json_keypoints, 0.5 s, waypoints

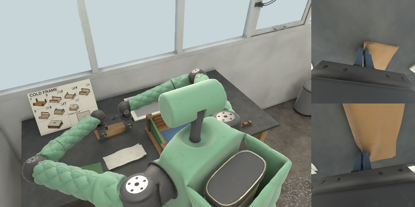R 758 -155 14, 8 -2 -100, 96 -26 8, 3. L 805 19 14, 8 -2 -100, 96 -26 8, 5. Base. Camera -295 489 1235, 58 -51 -63, -67 -74 -3
{"right": {"points": [748.8, -152.6, 133.5, 747.5, -152.3, 13.0, 769.4, -158.2, 14.8]}, "left": {"points": [796.0, 21.8, 133.5, 817.6, 16.0, 14.9, 793.3, 22.4, 12.8]}, "base": [0.0, 0.0, 0.000]}

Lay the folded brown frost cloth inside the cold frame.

{"right": {"points": [753.6, -154.1, 138.7, 751.7, -153.8, 18.1, 775.7, -160.3, 20.3]}, "left": {"points": [802.7, 20.2, 137.9, 824.2, 14.1, 19.3, 799.8, 20.8, 17.3]}, "base": [0.0, 0.1, 0.000]}
